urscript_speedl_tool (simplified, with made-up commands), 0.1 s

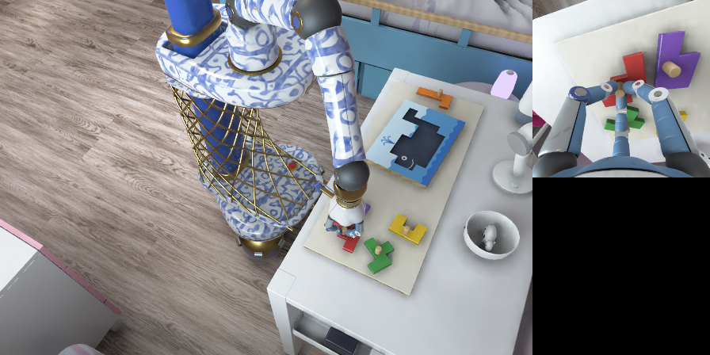R 110 1001 531, 0 100 1, 96 0 28, 9, tips 0 -14 147, 10 6 147, -11 7 147. Base. Camera 1729, -8 81 58, 100 10 0

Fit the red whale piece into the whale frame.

speedl(in_tool([0.000, 0.000, -0.023, 0.00, 0.00, 0.00]), a=5)
rq_move(255)
set_thumb([0.000, 0.000, 0.000])
set_index([0.000, 0.000, 0.000])
set_middle([0.000, 0.000, 0.000])
set_base([0.000, 0.000, 0.00])
